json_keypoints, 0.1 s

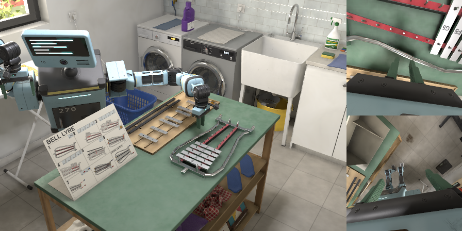R 361 -238 385, 0 0 -100, 0 -100 0, 110. L 402 644 85, 0 1 -100, 60 -80 -1, 27. Base. Camera 1956 20 1145, -82 25 -51, 29 96 0
{"right": {"points": [361.6, -237.8, 505.2, 361.4, -172.8, 385.2, 361.4, -302.8, 385.2]}, "left": {"points": [401.6, 642.8, 204.6, 416.1, 625.4, 84.4, 387.6, 663.1, 84.8]}, "base": [0.0, 0.0, 0.000]}

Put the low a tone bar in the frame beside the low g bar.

{"right": {"points": [361.3, -237.6, 505.3, 361.2, -172.8, 385.3, 361.2, -302.8, 385.4]}, "left": {"points": [344.6, 647.5, 204.6, 358.7, 629.1, 84.5, 330.3, 666.7, 84.6]}, "base": [0.1, -0.1, 0.000]}
